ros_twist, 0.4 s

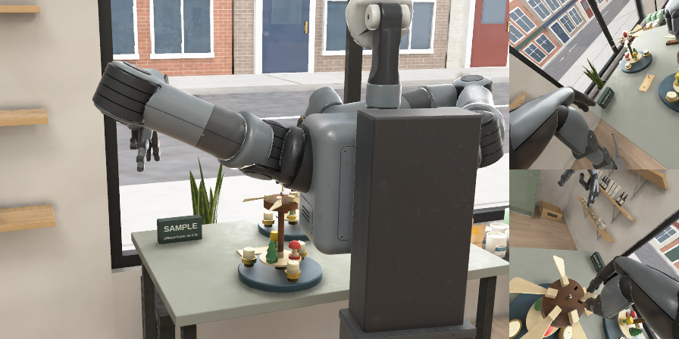R 463 97 254, 0 0 -100, 63 77 1, 1, tips 17 33 123, 24 56 125, 6 45 63, -14 43 56. L 457 439 312, 0 -1 -100, -96 27 0, 96, tips 17 10 123, 29 -103 124, 6 -103 124, -13 -40 66. Base. Camera -1097 447 670, 96 -17 -24, -17 -98 1

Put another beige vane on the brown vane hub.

right_twist: {linear: {x: 0.001, y: 0.002, z: -0.004}, angular: {x: 0.01, y: -0.02, z: -0.02}}
right_gripper: {position: 0.000}
right_thumb: {thumb_x: 0.000, thumb_y: 0.000, thumb_z: 0.000}
right_index: {index_x: 0.000, index_y: 0.000, index_z: 0.000}
right_middle: {middle_x: 0.000, middle_y: 0.000, middle_z: 0.000}
right_ring: {ring_x: 0.000, ring_y: 0.000, ring_z: 0.000}
left_twist: {linear: {x: 0.001, y: 0.001, z: 0.000}, angular: {x: 0.00, y: 0.00, z: 0.00}}
left_gripper: {position: 0.096}
left_thumb: {thumb_x: 0.000, thumb_y: 0.000, thumb_z: 0.000}
left_index: {index_x: 0.000, index_y: 0.000, index_z: 0.000}
left_middle: {middle_x: 0.000, middle_y: 0.000, middle_z: 0.000}
left_ring: {ring_x: 0.000, ring_y: 0.000, ring_z: 0.000}
cmd_vel: {linear: {x: 0.000, y: 0.000}, angular: {z: 0.000}}
